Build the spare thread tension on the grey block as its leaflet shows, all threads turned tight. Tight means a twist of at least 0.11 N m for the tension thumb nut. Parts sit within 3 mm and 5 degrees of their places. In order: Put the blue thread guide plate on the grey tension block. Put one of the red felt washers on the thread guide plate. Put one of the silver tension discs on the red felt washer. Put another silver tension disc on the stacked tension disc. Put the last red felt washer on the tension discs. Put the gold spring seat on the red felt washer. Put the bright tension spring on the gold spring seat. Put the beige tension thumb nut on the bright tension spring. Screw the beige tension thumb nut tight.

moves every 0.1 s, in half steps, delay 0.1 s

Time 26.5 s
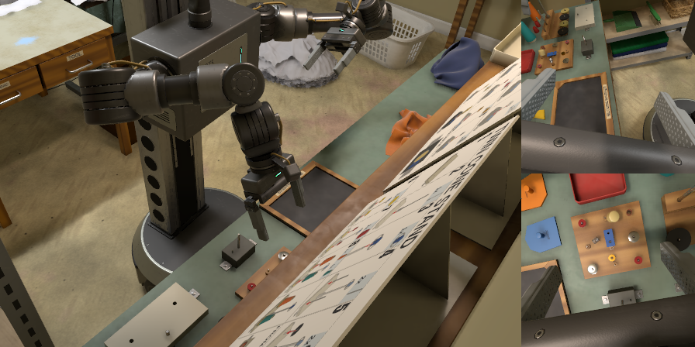C544 R519691410529593476436500423110e438629427 L545672529443548434444536575110e599680621

R500500500
hold
hold
R502510499500500500460e502498501
R508526498500500500460e505498503
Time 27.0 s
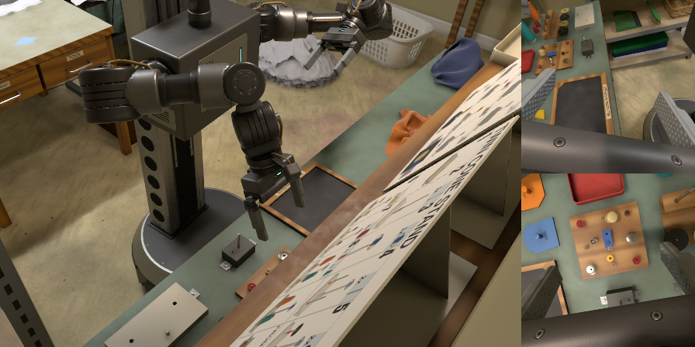C544 R519691410529593476436500423110e439629428 L545672529443548434444536575110e599680621

R511546495500500500460e512508497
R514562492502500501500
R518578491502500501460
R522590490502500499460
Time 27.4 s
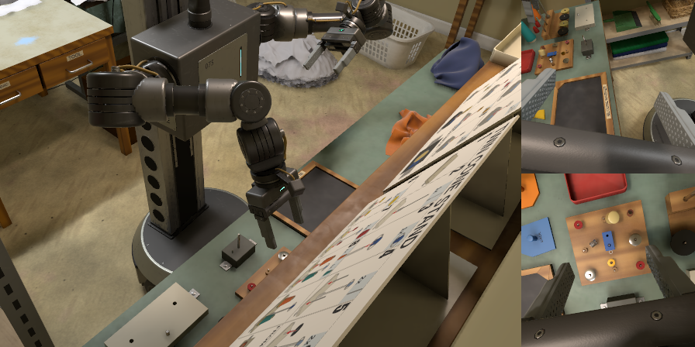C544 R522701409528593477436500423073e441631427 L545672529443548434444536575110e599680621

R524596489500500500462
R522594490
R521584492
R517574493
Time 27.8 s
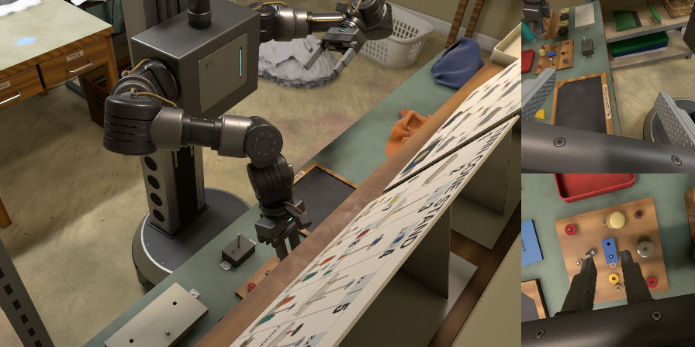C544 R527723406527593477436500423028e449643421 L545672529443548434444536575110e599680621

R511566495502500499500
R506560498
R502544499
R502530499500500500500
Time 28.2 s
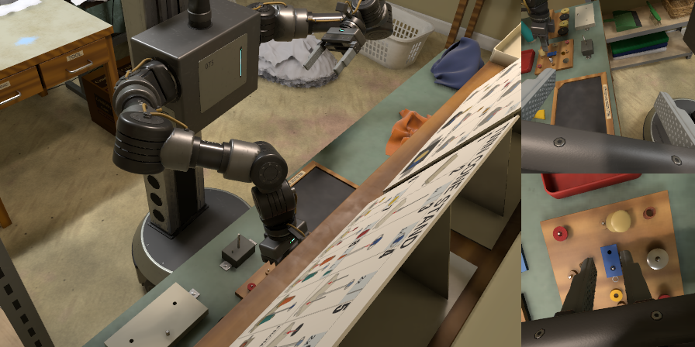C544 R529736405527594478436500423028e452651419 L545672529443548434444536575110e599680621

R500514500e503516495
hold
hold
hold
